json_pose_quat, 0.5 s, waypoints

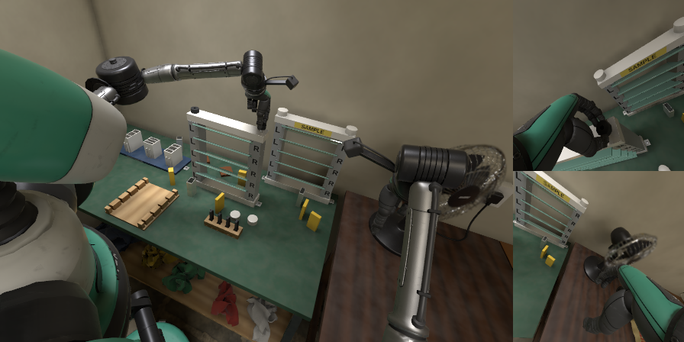R 599 -174 361, 1 -2 -100, 96 27 1, 66, tips 15 6 125, 23 87 126, 6 87 126, -10 40 66, -21 39 60. L 614 283 355, 2 -3 -100, -75 -67 1, 21, tips 15 -27 124, 23 -65 126, 6 -62 125, -10 -43 56, -22 -42 51. Base. Camera 159 -281 721, 50 61 -62, 82 -57 10
{"right": {"position": [0.599, -0.174, 0.361], "rotation": [0.012, 0.606, 0.795, -0.006], "gripper": 0.066, "thumb": [0.015, 0.006, 0.125], "index": [0.023, 0.087, 0.126], "middle": [0.006, 0.087, 0.126], "ring": [-0.010, 0.040, 0.066], "little": [-0.021, 0.039, 0.060]}, "left": {"position": [0.614, 0.283, 0.355], "rotation": [0.009, 0.913, -0.408, 0.013], "gripper": 0.021, "thumb": [0.015, -0.027, 0.124], "index": [0.023, -0.065, 0.126], "middle": [0.006, -0.062, 0.125], "ring": [-0.010, -0.043, 0.056], "little": [-0.022, -0.042, 0.051]}, "base": [0.000, 0.000, 0.000]}

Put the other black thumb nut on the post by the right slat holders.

{"right": {"gripper": 0.065, "thumb": [0.015, 0.007, 0.125], "index": [0.024, 0.087, 0.126], "ring": [-0.010, 0.040, 0.065]}, "left": {"position": [0.613, 0.284, 0.344], "gripper": 0.006, "thumb": [0.016, -0.035, 0.122], "index": [0.023, -0.056, 0.124], "middle": [0.006, -0.061, 0.125], "little": [-0.021, -0.042, 0.051]}}
